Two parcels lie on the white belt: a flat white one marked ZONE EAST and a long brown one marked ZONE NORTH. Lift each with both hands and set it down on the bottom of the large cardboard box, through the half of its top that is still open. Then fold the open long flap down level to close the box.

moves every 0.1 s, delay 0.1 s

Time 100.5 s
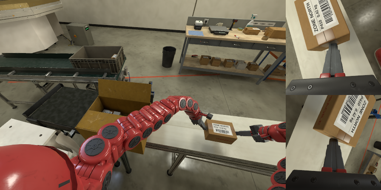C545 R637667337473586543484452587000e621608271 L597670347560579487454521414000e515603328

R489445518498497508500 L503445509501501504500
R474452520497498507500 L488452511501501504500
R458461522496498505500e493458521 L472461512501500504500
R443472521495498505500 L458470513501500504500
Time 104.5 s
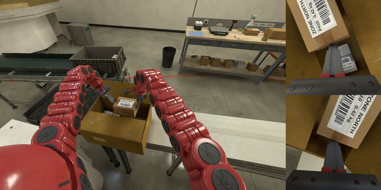C545 R488657377487599502490497599000e516580330 L448659387543590490449515416000e421585345

Re497501501
hold
hold
hold
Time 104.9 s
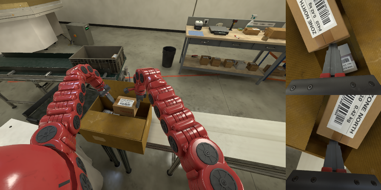C545 R488655377488599502490497599000e516580330 L448657387543590490448515416000e421585345

hold
R493497498 L509500495
R493501498e498506500 L509504495e504506503
R493508498e498513500 L509510495e504512503
R493515499e499521500 L509516496e504521504
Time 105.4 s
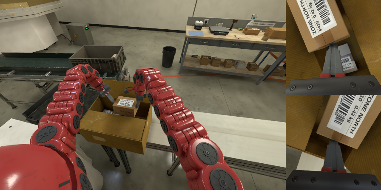C545 R488655377488599502490497599000e515579330 L448657387543590490448515416000e421584345

R494520499e499526500 L509522495
R493526499e498531500 L509529495e504535503
R493529499e498533500 L509532495e504538503
R493527498e498531500 L509530495e503536503
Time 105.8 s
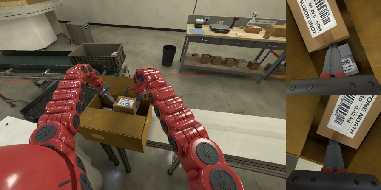C545 R488655377488599502490497599000e515579330 L448657387543590490448516416000e421583345

R493524499e499528500 L509527495e504533503
R494522499e499527500 L509524494e503531502
R494520499e499526500 L509522494e504530502
R494520499e499526500 L509523494e503530502
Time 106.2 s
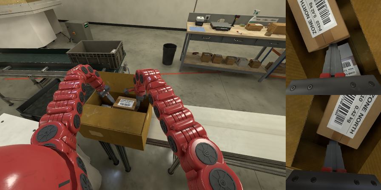C545 R488657377488599502490497599000e515580330 L448659388543590490448516416000e422585346

R493522499e499527500 L509526495e504532503
R493523499e499528500 L509526495e504533503
R493519499e499525500 L509522495e503529502
R493519499e499525500 L509522495e503529503
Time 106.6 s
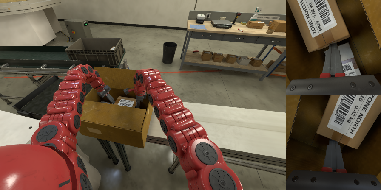C545 R488657377488599502490497599000e515580330 L448659387543590490448515416000e422584346

R493518499e499524500 L509521495e503528503
R493521499e499526500 L509524495e504531503
R494522499e499527500 L509525495e503531502
R494522499e499528500 L509525495e503531502
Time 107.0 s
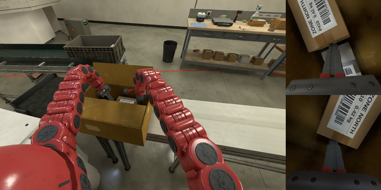C545 R488657377488599502490497599000e515579330 L448659388543590490448516416000e422583346

R494518499e499526500 L509521495e502528502
R493512499e499521500 L509515495e502523502
R493506499 L509509495
L509509495498501498500
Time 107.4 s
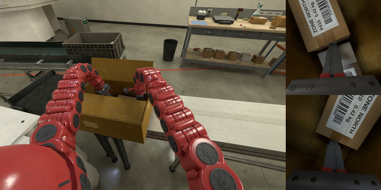C545 R488654378487599502489496599000e515579331 L448655388543590491449516416000e421582346

hold
R494503500
hold
hold
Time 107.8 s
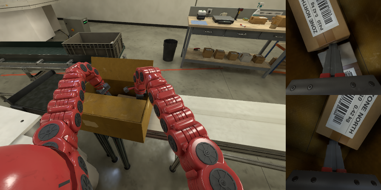C545 R488653378487599502490496599000e515579331 L448655389544589490449516416000e421583348

hold
R495501499 L507506495
R497499499 L506502495
R500498498 L503499496
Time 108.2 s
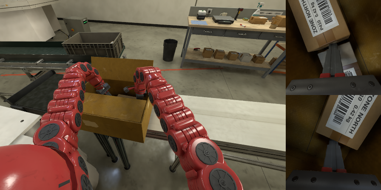C545 R488653378487599502489496599000e515579331 L448654389544589490449516416000e422583347

R503497497 L500497497e501493504
R505497497 L497494498e500490505
R505496497 L494492498e499492504
L495492499e500498503
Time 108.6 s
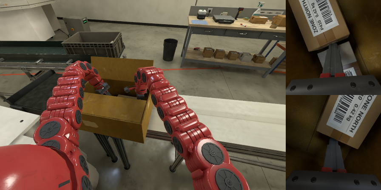C545 R489653377486599502489496599000e518580329 L447654388545589489448515416000e422580347

Le501505502
L500498498
hold
hold
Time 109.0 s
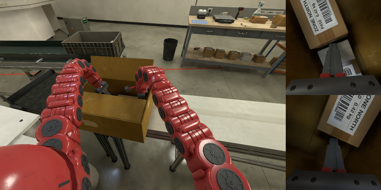C545 R489651377486599503489496599000e519580329 L446651388545589489448516416000e421577348

hold
hold
R501499497 L502499497
R502500497 L504499496
Re501498501
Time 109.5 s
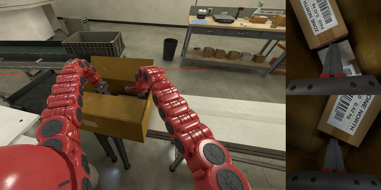C545 R489651377486599503489496599000e519580329 L446651388545589489448515416000e421577348

hold
R502499498
hold
L501499497
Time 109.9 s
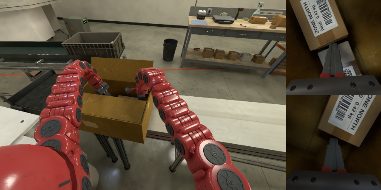C545 R490654377486599502489496599000e520582329 L447653387545589489448515416000e422578348

Re500499501 Le499503500
R501497498 L501496497
R501494498 L501492499
R501489498e499487501 L501488499e500495501
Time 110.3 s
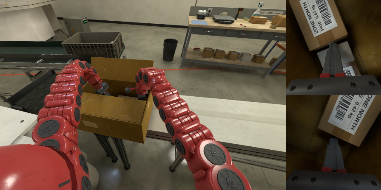C545 R490653377486599503489496599000e520582329 L447653387545589489448515416000e421577347

R501484498e499482501 L501483499e500490501
R501478498e499476501 L501478498e500484501
R501475498e498473501 L501474498e500481501
R501470499e499470502 L501470498e500477501
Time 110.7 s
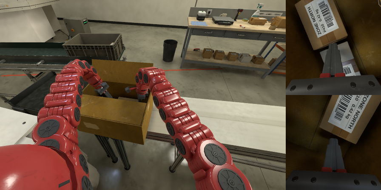C545 R490653377486599503489496599000e520583329 L447653387545589489448516416000e421578347

R501467498e499467501 L501466498e500473501
R501466498e499467501 L502465498e501473501
R501467498e499468501 L502466498e500474501
R501469498e499469501 L501468498e501477502
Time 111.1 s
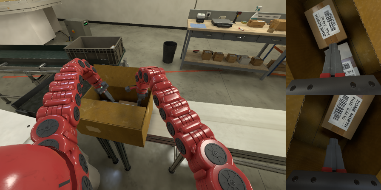C545 R490651377486599503489496599000e520582329 L447651387545589489448516416000e421576347

R501472498e499472501 L501472498e500480502
R501473498e499472501 L501473498e500481502
R501473498e499471501 L502473498e500481501
R501472498e499470501 L501471498e500478501
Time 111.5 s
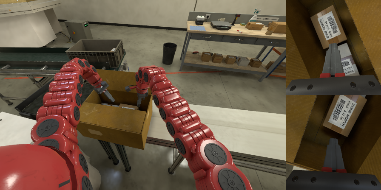C545 R490651377485599503489496599000e520582329 L447651387545589489448515416000e421576347

R501474498e499473502 L501474498e500481501
R501474498e499473501 L501473498e500481502
R501473498e499472501 L502473498e500481501
R501473498e499472501 L501472499e500480502
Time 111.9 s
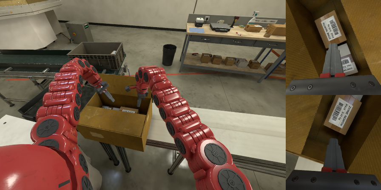C545 R490651377485599503489496599000e520582329 L447651387545589489448515416000e421576347

R501472498e499472501 L501472498e500479502
R501472498e499471501 L501472498e500479502
R501472498e499470501 L502471498e500478501
R501472498e499470502 L501471498e500479501
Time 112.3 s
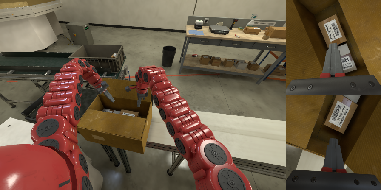C545 R490651377485599503489496599000e520582329 L447651387545589489448516416000e421576347

R501472498e500472502 L501472498e500480501
R501473498e499472501 L501473498e500481502
R501472497e499471501 L502471498e500479501
R501471497e499470501 L502470498e500479501
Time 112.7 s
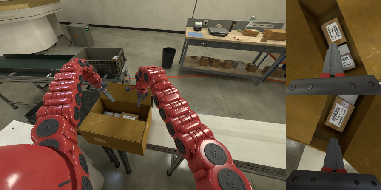C545 R490651377485599503489496599000e520582329 L447651387545589489448515416000e421576347

R501471498e499469502 L501470498e500478501
R501471498e499469502 L501471498e501480502
R501471498e499469502 L501471498e500479501
R501473498e499471501 L502473498e500480502
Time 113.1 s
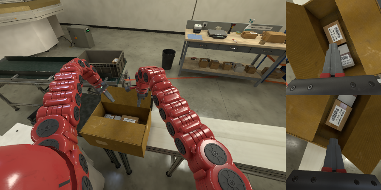C545 R490651377485599503489496599000e520582329 L447651387545589489448515416000e421576347

R502477498e499473502 L502476498e500483501
R502482497e500478502 L502480498e501488501
R501486497e499484501 L501485498e501495502
Le500499501
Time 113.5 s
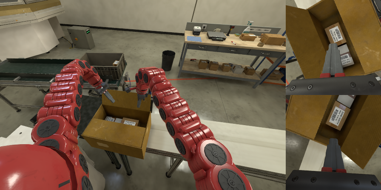C545 R490653377486599503489496599000e520582329 L447652387545589489448515416000e422576347

R501495499
hold
hold
hold
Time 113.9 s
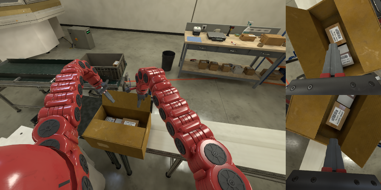C545 R490653377486599502489496599000e520581329 L447653387545589489448515416000e422576347

R505499498501501500500 L504498498500499500540
R521502500503503499500 L516503498500494502540e507499497
R538505503505506499500e532512494 L529510497499489505540e516497494
R553507506507508499500e543510490 L539516494497484507540e525498493
R561508506507510499500 L545517493497482508540e532502493
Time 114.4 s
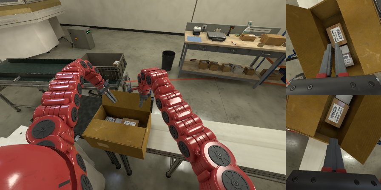C545 R495653377487599506492493599000e525585327 L451653387543590491453514413014e424574346

R563510506508510499500 L546519492497480509540e535507491
R561510507508510499500 L545519492497480509538e535511489
R560511508508510498500e534522484 L545518490497480508500e535512490
R560511507508510498500e531522485 L545518489497480508500e538513492
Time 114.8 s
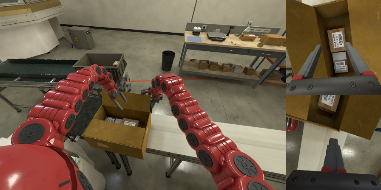C545 R516658381490598517504484599000e540590322 L466661385535594495472505404071e435576343

R559511508509510498500e524528484 L545517488497480508500e538512492
R560510509509510498500e514535486 L546515488498480509500e540512493
R560513507508510498500e505541489 L546513486498481509500e545506495
R559515506508510498500 L546511486498481508500
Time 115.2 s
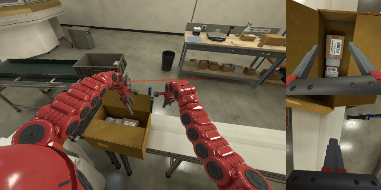C545 R537662384495596527515474595000e549599316 L481668382525597498496499400080e448580340

R558516505508510497500 L544511486497481508500e551499500
R557514507509510497500 L542512485497480508500e549504501
R556513507509510497500 L539518485497481509500e546512501
R555514507509510498500 L535526486498483508500e547514503
